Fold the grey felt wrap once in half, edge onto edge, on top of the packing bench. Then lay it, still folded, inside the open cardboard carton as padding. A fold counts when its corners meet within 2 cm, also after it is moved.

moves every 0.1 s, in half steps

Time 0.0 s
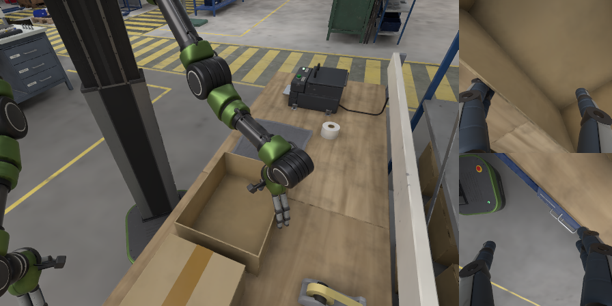C542 R384659304500600500535500406126t500425646i512574647m488574647e361573364 L526659366500600500465500594126t500575645i512426647m488426647e482574414

R498498502t500501500i500499500m500499500 L498498502
R502494498498498498500t500509500i500491500m500491500 L504490498498498498500
R507486491498494494500t500512500i500488500m500488500 L515478487496494496500
R519474479493484486500t500511500i500489500m500489500 L534458474489488491500
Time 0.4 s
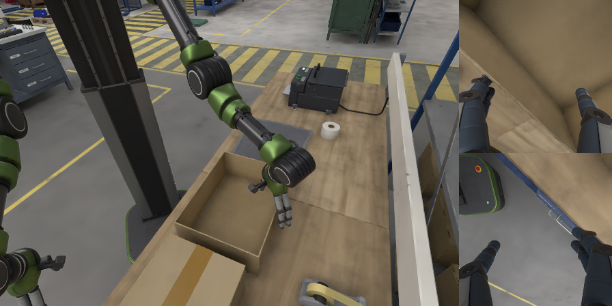C542 R384658303502600499537499407112t500435646i512564647m488564647e361573364 L528658364501600499463501593126t500575645i512426647m488426647e482574413

R532460466491476479500t500510499i500490499m500490499 L555436458483480487500
R549446457484462471500t500511500i500489500m500489500 L579418452477470482500
R567434453482452467500t500511500i500489500m500489500 L597404451473462480500
R584428462480442465500t500512500i500488500m500488500 L608404467470454478500
